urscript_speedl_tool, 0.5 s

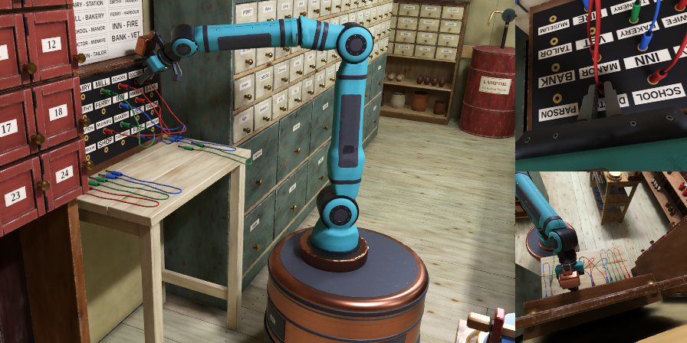R -382 403 1866, -69 66 31, -41 0 -91, 13. Camera 678, 1 36 93, 100 -4 0

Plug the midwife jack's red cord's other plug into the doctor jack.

speedl(in_tool([0.007, -0.003, -0.006, 0.00, 0.00, 0.00]), a=5)
rq_move(191)
